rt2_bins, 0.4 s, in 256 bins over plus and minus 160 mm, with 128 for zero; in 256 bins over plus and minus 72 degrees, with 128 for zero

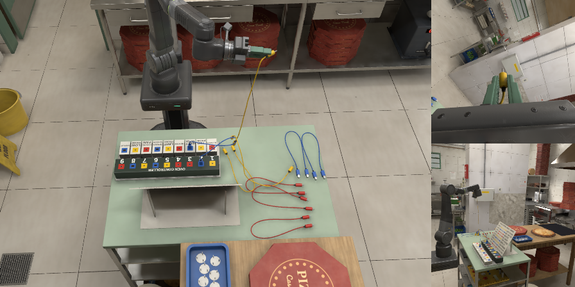R 452 430 613, 6 99 -10, 32 7 94, 14. Base. Camera 1491 225 1536, -58 1 -81, 3 100 -1

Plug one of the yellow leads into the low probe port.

0 128 88 146 128 135 117 255 128 128 128
